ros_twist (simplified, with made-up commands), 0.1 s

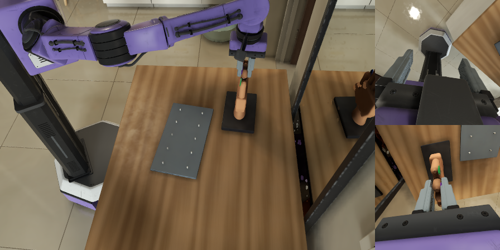R 564 -511 1065, 0 0 -100, -83 55 0, 18. L 423 27 1209, 0 0 -100, 0 -100 0, 94. Base. Camera 179 -1066 1716, 19 56 -81, 91 -40 -6

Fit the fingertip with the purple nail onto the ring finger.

right_twist: {linear: {x: -0.001, y: 0.003, z: -0.019}, angular: {x: 0.00, y: 0.00, z: 0.00}}
right_gripper: {position: 0.000}
left_twist: {linear: {x: 0.000, y: 0.000, z: 0.000}, angular: {x: 0.00, y: 0.00, z: 0.00}}
left_gripper: {position: 0.094}
cmd_vel: {linear: {x: 0.000, y: 0.000}, angular: {z: 0.00}}
